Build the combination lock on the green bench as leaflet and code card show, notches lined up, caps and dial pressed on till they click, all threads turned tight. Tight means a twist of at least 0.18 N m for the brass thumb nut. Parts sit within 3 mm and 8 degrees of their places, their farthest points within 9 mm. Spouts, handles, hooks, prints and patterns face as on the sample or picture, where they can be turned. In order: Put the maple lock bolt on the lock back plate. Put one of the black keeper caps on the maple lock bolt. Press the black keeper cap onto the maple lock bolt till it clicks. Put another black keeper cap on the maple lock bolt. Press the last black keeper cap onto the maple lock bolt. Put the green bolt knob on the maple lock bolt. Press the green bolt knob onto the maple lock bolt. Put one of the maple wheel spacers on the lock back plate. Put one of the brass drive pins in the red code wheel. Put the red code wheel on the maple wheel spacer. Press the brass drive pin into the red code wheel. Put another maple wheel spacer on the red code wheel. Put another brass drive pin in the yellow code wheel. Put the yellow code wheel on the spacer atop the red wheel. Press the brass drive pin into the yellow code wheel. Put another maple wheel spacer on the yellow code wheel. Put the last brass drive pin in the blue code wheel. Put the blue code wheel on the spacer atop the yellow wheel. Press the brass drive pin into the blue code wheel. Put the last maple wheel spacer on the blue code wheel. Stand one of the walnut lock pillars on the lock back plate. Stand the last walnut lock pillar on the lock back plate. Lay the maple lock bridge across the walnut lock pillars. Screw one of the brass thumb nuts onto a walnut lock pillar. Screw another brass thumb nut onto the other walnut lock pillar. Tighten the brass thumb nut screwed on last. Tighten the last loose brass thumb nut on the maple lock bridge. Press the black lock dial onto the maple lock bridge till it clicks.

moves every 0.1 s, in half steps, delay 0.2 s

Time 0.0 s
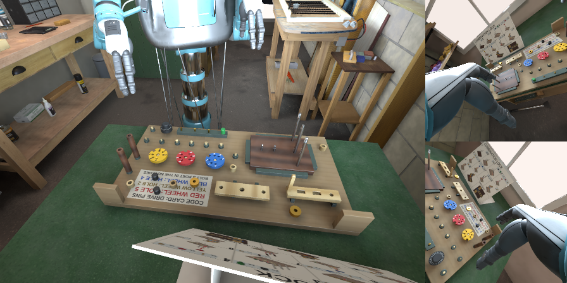C542 R445559383500600500522500403096t515488623i521606624m504606625e405552455 L526549426500600500478500597096t515512623i521394624m504394625e531557492

hold
B502503497
B507511491
B513521482
B519530472
B525539465
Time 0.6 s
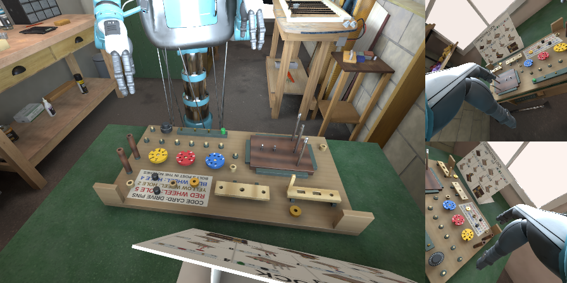C542 R445559382500600500520500402096t515488623i521606624m504606625e407552455 L527549424500600500480500598096t515512623i521394624m504394625e533557491

B530545459
B533549455
B535551453
B535552453
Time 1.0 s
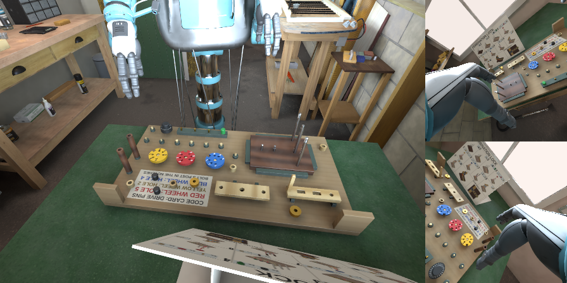C542 R451559378500600500509500400096t515488623i521606624m504606625e419552455 L537549410500600500491500600096t515512623i521394624m504394625e549557478

B533550454
B530545458
B527540463
B522533470
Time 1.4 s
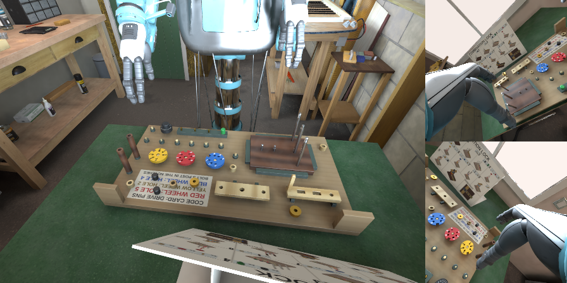C542 R456559373500600500496500400096t515488623i521606624m504606625e437552453 L547549393500600500504500600096t515512623i521394624m504394625e568557456

B515524478
B509513487
hold
hold
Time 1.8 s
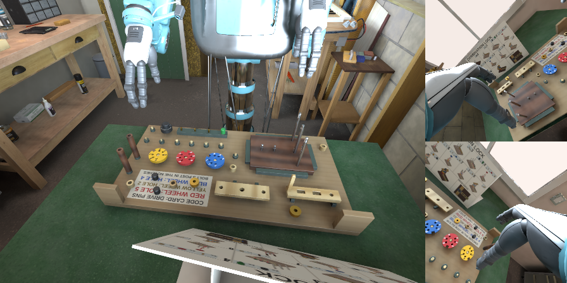C542 R460559368500600500486500401096t515488623i521606624m504606625e448552450 L552549379500600500514500599096t515512623i521394624m504394625e579557440

hold
hold
hold
hold
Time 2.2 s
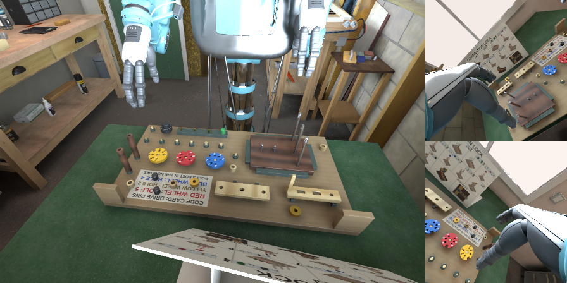C542 R459559368500600500486500401096t515488623i521606624m504606625e449552449 L551549379500600500514500599096t515512623i521394624m504394625e580557439

hold
hold
hold
hold
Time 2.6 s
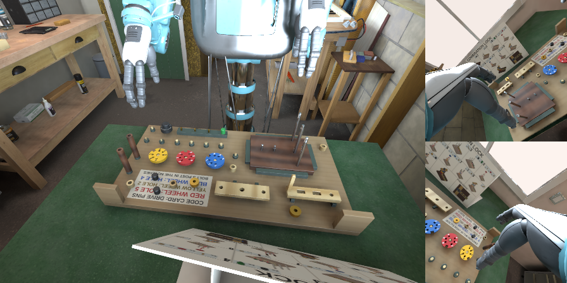C542 R459559368500600500486500401096t515488623i521606624m504606625e449552449 L551549379500600500514500599096t515512623i521394624m504394625e580557439

hold
Le486504503
hold
hold
hold
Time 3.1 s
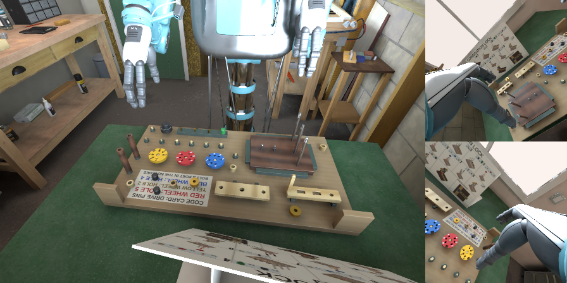C542 R460559368500600500486500401096t515488623i521606624m504606625e449552449 L552549379500600500514500599096t515512623i521394624m504394625e579558439

hold
R500502500
R500510500e500510500 L500510500e495508503
R500524500e500524498 L500524500e493524504
R500538500e500538498 L500538500e490538502
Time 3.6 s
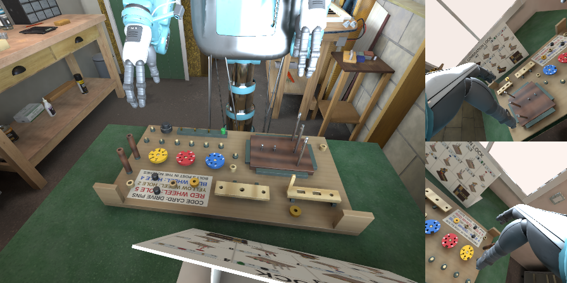C542 R460559368500600500486500401096t515488623i521606624m504606625e449553449 L551549379500600500514500599096t515512623i521394624m504394625e578558439

R500550500e498546500 L500548498e491546506
R500556500e498548502 L500554498e490548512
R500548500e498546500 L500550500e491546508
R500542500e499544496 L500548500502500500500e495544503
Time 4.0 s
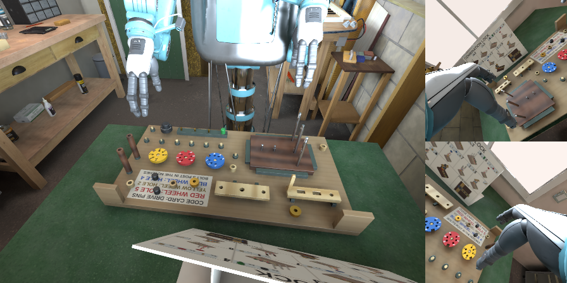C542 R460565368500600500486500401096t515488623i521606624m504606625e449560449 L551555379500600500514500599096t515512623i521394624m504394625e576565441

R500540498e499544496 L500548498e495542497
R500544500e499544496 L499552496504500499500e498544498
R500540500e497544496 L499550496e499544496
R498540500e497544495 L500550498504500499500e499544496
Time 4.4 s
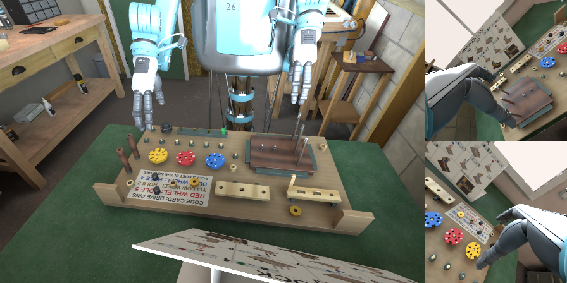C542 R460577368500600500486500401096t515488623i521606624m504606625e448570449 L551568379500600501514499599096t515512623i521394624m504394625e575575442

R500534500e498544492 L500544498e498544492
R500522500e498536488 L500530498e495536487
hold
hold
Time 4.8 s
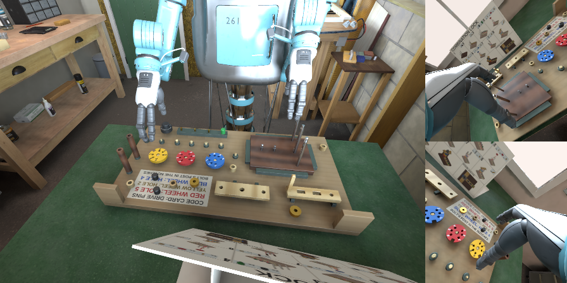C542 R460585368500600500486500401096t515488623i521606624m504606625e448579449 L551577378500600503514497599096t515512623i521394624m504394625e575584441

hold
hold
R500502500
hold
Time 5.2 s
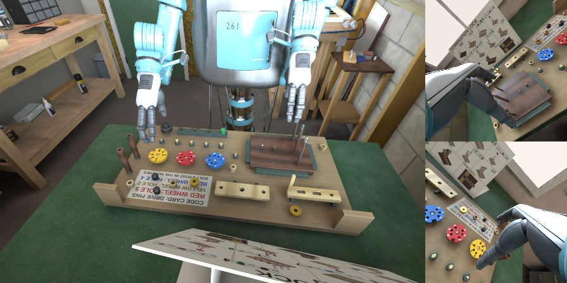C542 R460586368500600500486500401096t515488623i521606624m504606625e448582447 L551579378500600503514497599096t515512623i521394624m504394625e574586440

hold
Li501500500m501500500
Li502500500m502500500
hold
Li502500500
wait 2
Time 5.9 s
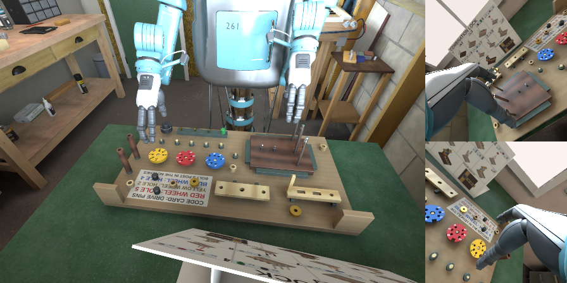C542 R460586368500600500486500401096t515488623i521606624m504606625e448582447 L551580378500600503514496599096t515512623i522395624m505394625e574587440

hold
R504498501500494500500 L513498491t500497501i500507501m500504500
R509498502500488500500 L527496482t500491501i500512501m500509500
R513498504500482500500 L543500469t500489501i500514501m500512500e532500477
R515500503500478500500 L553508457498500500500t500488500i500512500m500512500e563500469
R519500504500472500500 L562516441t500489500i500511500m500512500e591496464
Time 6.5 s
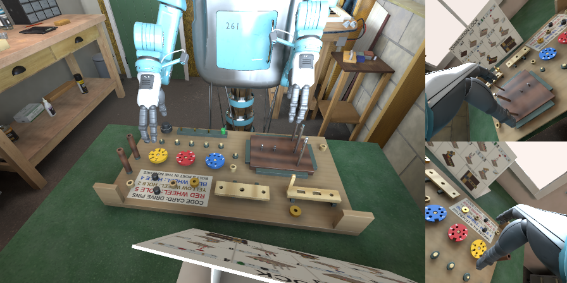C542 R460586368500600500490500400096t515488623i521606624m504606625e447581448 L554579376500600504514496599094t515509624i524402626m506398625e575586438

R522500506500466500500 L560522425496500501500t500488500i500511500m500512500e602488461
R524500507500464500500 L546530411t500486500i500511500m500512500e598480460
R524502507500464500500 L526538405496500501500t500488500i500505500m500512500e568476462
R524502507502462500500 L503544404496500501500t500496500i500505500m500505500e524480465
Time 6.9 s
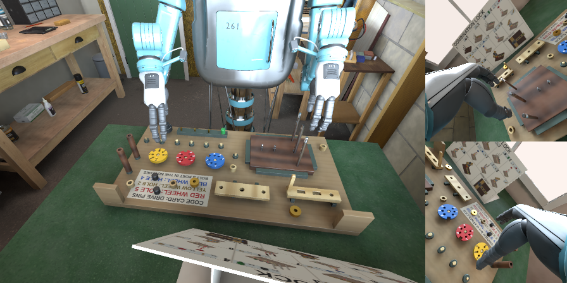C542 R464586369500600500507500400096t515488623i521606624m504606625e445581448 L564582366500600503514497599068t515496624i524415626m506411625e592585431

R524502507502462498500 L483548405496500501500t500497500m500504500
R524502507500464498500 L466552413496500501500t500501500i500501500m501500500e484484462
R524502506500464500500 L456558423t500493499i500504499m500505499e489482464
R526502507500464500500 L460562443496502501500t500499500i500501500m500501500e491486475
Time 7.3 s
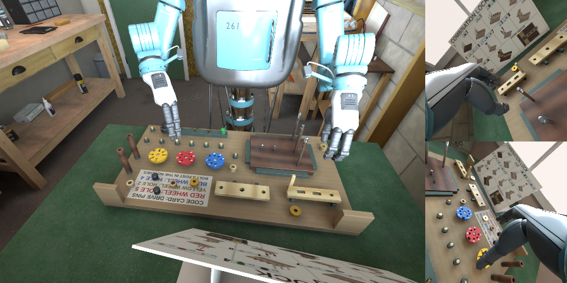C542 R469586371500600500534500406096t515488623i521606624m504606625e442580448 L569590346500600501514499599047t515485624i524423626m506423625e599580422

R526504507500464500500 L470562461t500494499i500503499m500503499e499490486
R524504507500462500500 L482556481t500501500i500499500m500499500e504498497
R524502507500462498500 L491544496e504504507
R524504507502464498500 L496526501498500500500
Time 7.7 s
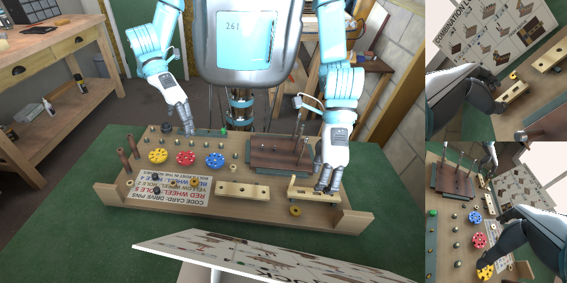C542 R475587372500600500561500420096t515488623i521606624m504606625e441578446 L561603331500600500514500599040t515481624i524426625m506426625e598577416

R524504507500464500500
R524504507500464500500 L498502500i500499500
R524504507500464500500
R524504506500464500500
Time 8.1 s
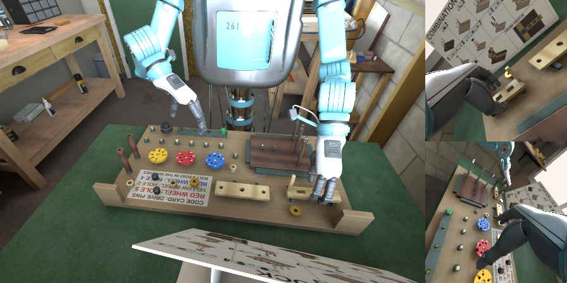C542 R480588374500600500580500440096t515488623i521606624m504606625e440577443 L560610330499600499514501599041t515482624i524425625m506425625e598577417

R524504506500466500500
R519504504500472500500
R515504505502478500500
R511504504502482500500
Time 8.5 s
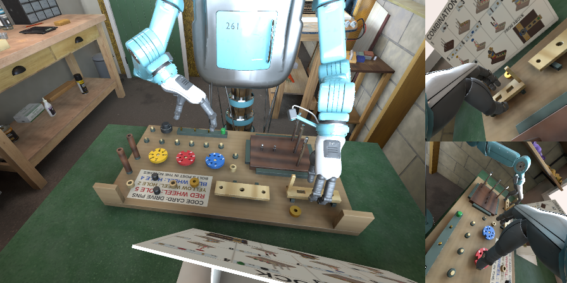C542 R485588375500600500593500463096t515488623i521606624m504606625e440575439 L560610330499600498515502599042t515482624i524425625m506425625e598578417

R509504502500488500500
hold
hold
hold
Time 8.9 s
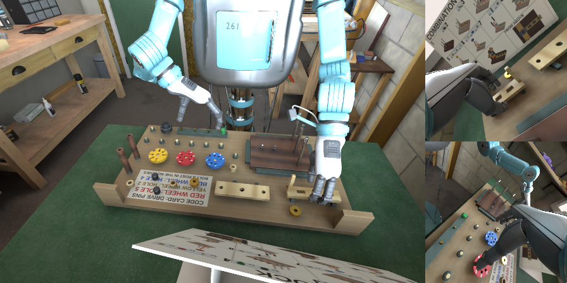C542 R488589376500600500597500476096t515488623i521606624m504606625e441574437 L560610330499600498515502599042t515482624i524425625m506425625e598578417

L500508500
L502516500
L502520500
L500516500498500498500
hold
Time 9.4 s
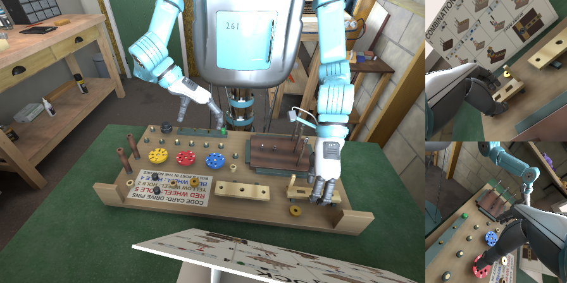C542 R488589376500600500597500476096t515488623i521606624m504606625e441574437 L560611330499600499515502599042t515482624i524425625m506425625e598578417

L500504500500500500500
L500500500
hold
Lt500498500i500502500m500502500
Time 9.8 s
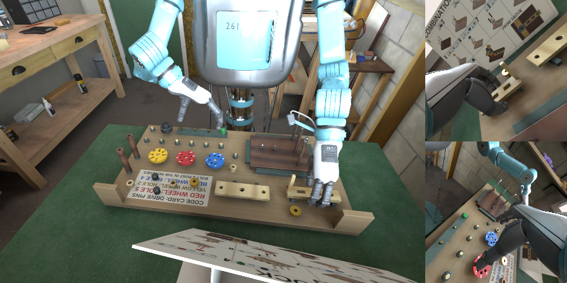C542 R488589376500600500597500476096t515488623i521606624m504606625e441574437 L560613330500600498515502599042t515482624i524425625m506425625e598578418

Lt500492500i500508500m500507500
Lt500497500i500501500m500501500
Lt501484497i499507499m500507498
Lt500499500i500503500m500503500
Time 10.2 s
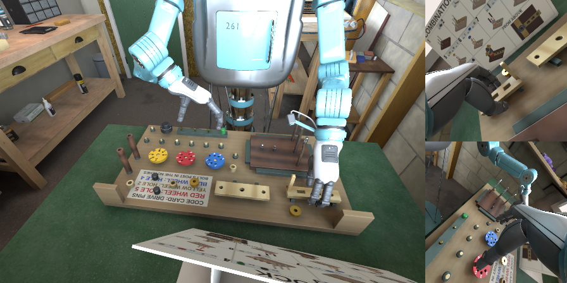C542 R488589376500600500597500476096t515488623i521606624m504606625e441574437 L560613330500600498515502599038t515480624i524427625m506427625e598578418

Lt500498501
Lt500494499i500503500m500503500
Lt502475492i499510497m500509496
Lt504462482i498517494m499516493
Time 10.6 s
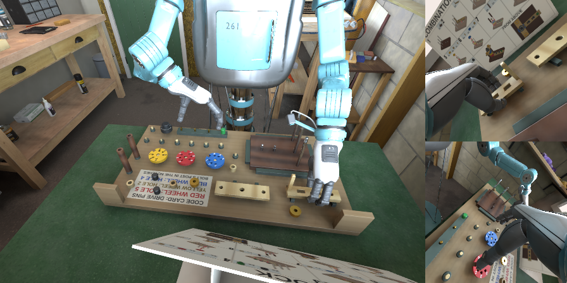C542 R488589376500600500597500476096t515488623i521606624m504606625e441574437 L560613330500600498515502599028t515474624i524431625m506431625e598578418

Li498518494m499517493
L500498500t504463483i497520493m499519492
L498488500500504500500i497521493
L494478501500508500500t504466485i497520494m500518493
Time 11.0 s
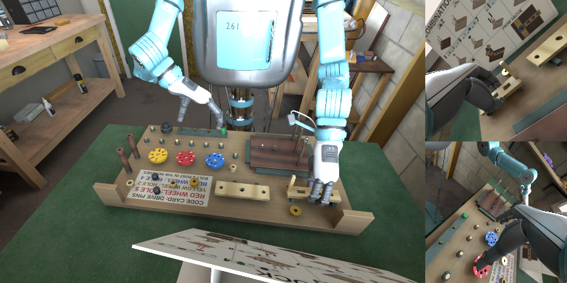C542 R488589376500600500597500476096t515488623i521606624m504606625e441574437 L560613330500600498515502599024t516470623i524431625m506431624e598578418

L488478502500516500500t503469487i498517495m500516494
L485484505500522500500t503472489i499515496m499514495
L488490502500516500500t503475491i499514496m499513496
Lt502477492i499513497m499512496
